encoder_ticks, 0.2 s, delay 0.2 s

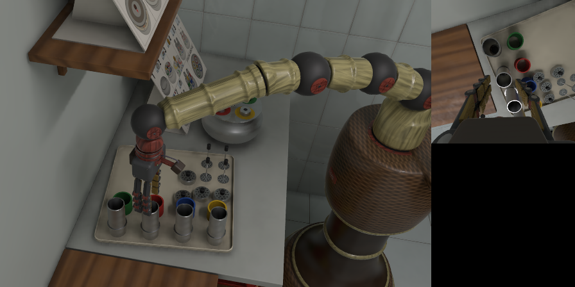R joints -14 64 4 35 -1 77 44, 848 208 169, 0 -1 -100, -48 -88 1, 62. Torso joints 251. Camera 883 1023 1168, -17 -70 -69, -98 15 9
1883,2775,2098,2441,2039,2925,2544,62,251

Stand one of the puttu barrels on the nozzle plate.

1885,2766,2104,2451,2039,2916,2542,62,251
